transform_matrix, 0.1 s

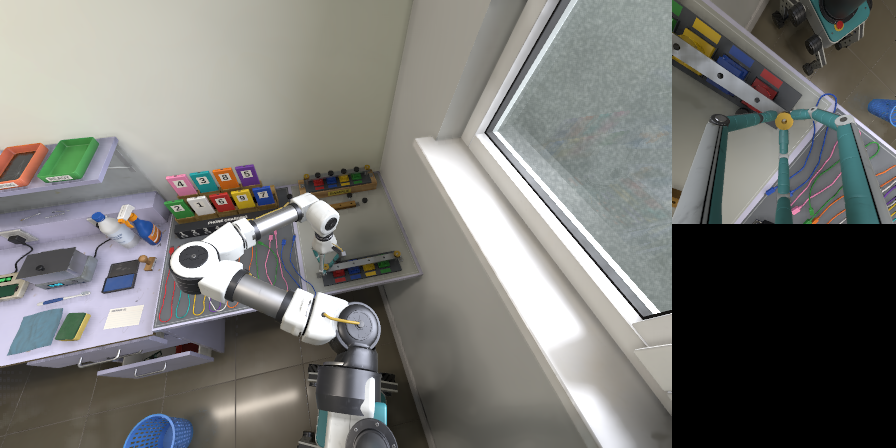R 166 -485 77, 0 11 -99, 91 41 4, 22, tips 0 -17 199, 16 8 199, -15 8 198. Base. Head -84 56. Camera 83 -78 996, 6 -55 -83, -99 -11 0
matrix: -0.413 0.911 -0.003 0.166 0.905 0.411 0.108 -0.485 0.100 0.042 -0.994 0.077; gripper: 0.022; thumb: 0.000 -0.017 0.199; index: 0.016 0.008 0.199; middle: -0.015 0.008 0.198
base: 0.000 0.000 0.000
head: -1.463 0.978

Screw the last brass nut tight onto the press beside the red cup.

matrix: -0.413 0.911 -0.004 0.166 0.905 0.411 0.108 -0.485 0.100 0.041 -0.994 0.079; gripper: 0.008; thumb: 0.000 -0.010 0.197; index: 0.007 0.002 0.196; middle: -0.007 0.003 0.195
head: -1.461 0.978
